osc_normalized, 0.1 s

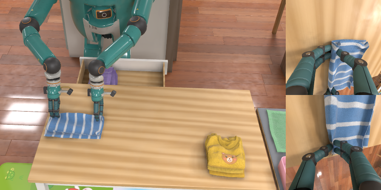R 711 -144 800, 31 0 -95, 95 1 31, 1, tips 0 -11 146, 12 7 147, -12 8 147. L 713 47 799, 29 0 -96, 96 -1 29, 11, tips 0 16 146, 12 -11 147, -12 -12 146. Base. Camera 1845 270 1993, -73 -1 -68, -4 100 2

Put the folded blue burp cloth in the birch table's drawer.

[0.005, 0.002, 0.001, 0.004, -0.011, -0.001, 1.00, 0.000, -0.028, -0.005, 0.000, 0.000, 0.000, 0.000, 0.000, 0.000, 0.003, -0.002, 0.003, -0.007, -0.009, -0.001, 1.00, 0.000, 0.021, -0.003, 0.000, 0.012, -0.003, 0.000, 0.011, 0.001, 0.000, 0.000, 0.000]
